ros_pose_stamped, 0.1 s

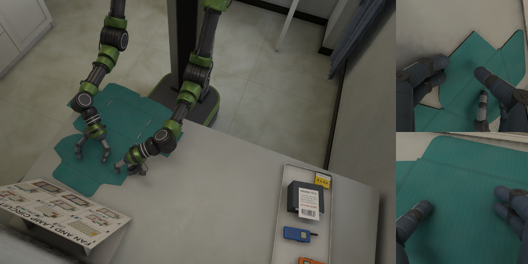R 775 36 801, 74 23 -63, 36 -93 9, 79, tips 0 -48 145, 12 48 147, -12 48 147. L 755 192 809, 44 -35 -83, 64 -53 56, 33, tips 0 24 146, 12 -24 146, -12 -27 146. Base. Camera 995 626 1904, -44 -21 -87, -50 87 4
right_pose: {position: {x: 0.7750, y: 0.0356, z: 0.8014}, orientation: {x: -0.883, y: -0.185, z: -0.430, w: 0.041}}
right_gripper: {position: 0.0790}
right_thumb: {thumb_x: 0.0000, thumb_y: -0.0481, thumb_z: 0.1454}
right_index: {index_x: 0.0115, index_y: 0.0476, index_z: 0.1469}
right_middle: {middle_x: -0.0115, middle_y: 0.0485, middle_z: 0.1465}
left_pose: {position: {x: 0.7549, y: 0.1923, z: 0.8089}, orientation: {x: 0.865, y: 0.408, z: 0.129, w: 0.263}}
left_gripper: {position: 0.0326}
left_thumb: {thumb_x: 0.0000, thumb_y: 0.0242, thumb_z: 0.1457}
left_index: {index_x: 0.0115, index_y: -0.0238, index_z: 0.1464}
left_middle: {middle_x: -0.0115, middle_y: -0.0272, middle_z: 0.1463}
base: {forward: 0.0000, left: 0.0000, turn_left: 0.000}

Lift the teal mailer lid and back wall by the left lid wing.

right_pose: {position: {x: 0.7736, y: 0.0353, z: 0.7876}, orientation: {x: -0.886, y: -0.189, z: -0.423, w: 0.034}}
right_gripper: {position: 0.0842}
right_thumb: {thumb_x: 0.0000, thumb_y: -0.0524, thumb_z: 0.1454}
right_index: {index_x: 0.0115, index_y: 0.0479, index_z: 0.1469}
right_middle: {middle_x: -0.0115, middle_y: 0.0501, middle_z: 0.1471}
left_pose: {position: {x: 0.7547, y: 0.1898, z: 0.8101}, orientation: {x: 0.850, y: 0.402, z: 0.148, w: 0.308}}
left_gripper: {position: 0.0307}
left_thumb: {thumb_x: 0.0000, thumb_y: 0.0244, thumb_z: 0.1457}
left_index: {index_x: 0.0115, index_y: -0.0227, index_z: 0.1464}
left_middle: {middle_x: -0.0115, middle_y: -0.0227, middle_z: 0.1474}
